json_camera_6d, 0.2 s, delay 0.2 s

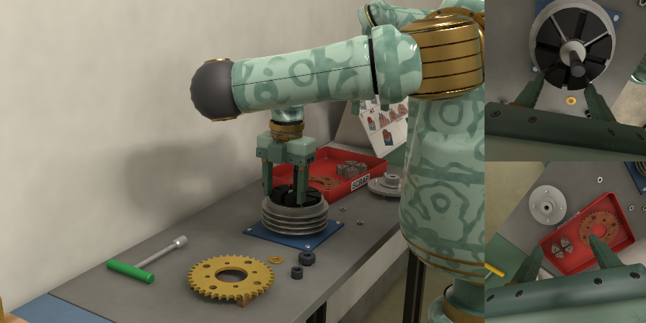R 305 -128 1488, 0 95 32, -90 14 -42, 75. L 85 64 1267, -1 95 32, 84 18 -52, 66. Base. Camera 1402, 0 -95 -32
{"right": {"position": [0.305, -0.128, 1.488], "rotation": [0.441, 0.285, -0.851, -0.897, 0.138, -0.419], "gripper": 0.075}, "left": {"position": [0.085, 0.064, 1.267], "rotation": [0.550, -0.262, 0.793, 0.835, 0.184, -0.518], "gripper": 0.066}, "base": [0.000, 0.000, 0.000]}

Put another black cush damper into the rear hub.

{"right": {"position": [0.305, -0.128, 1.488], "rotation": [0.441, 0.285, -0.851, -0.897, 0.138, -0.419], "gripper": 0.075}, "left": {"position": [0.086, 0.074, 1.270], "rotation": [0.550, -0.263, 0.792, 0.835, 0.184, -0.519], "gripper": 0.060}, "base": [0.000, 0.000, 0.000]}
